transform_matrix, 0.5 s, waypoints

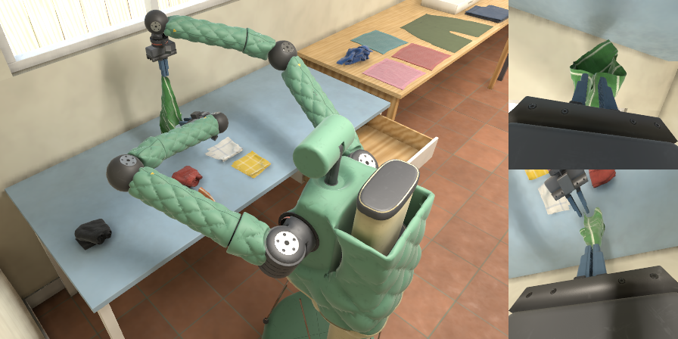R 882 -51 1231, 0 0 -100, 13 99 0, 2. L 831 -71 1001, 94 6 -34, -7 100 0, 20. Base. Camera -353 895 2031, 48 -58 -66, -78 -63 -1
right matrix: -0.991 0.133 0.000 0.882 0.133 0.991 0.003 -0.051 0.000 0.003 -1.000 1.231; gripper: 0.002
left matrix: -0.344 -0.068 0.937 0.831 -0.024 0.998 0.063 -0.071 -0.939 -0.001 -0.345 1.001; gripper: 0.020
base: 0.000 0.000 0.000

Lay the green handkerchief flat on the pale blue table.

right matrix: -0.991 0.132 0.000 0.882 0.132 0.991 0.002 -0.051 0.000 0.002 -1.000 1.231; gripper: 0.005
left matrix: -0.344 -0.067 0.937 0.836 -0.025 0.998 0.062 -0.070 -0.939 -0.002 -0.345 0.999; gripper: 0.010
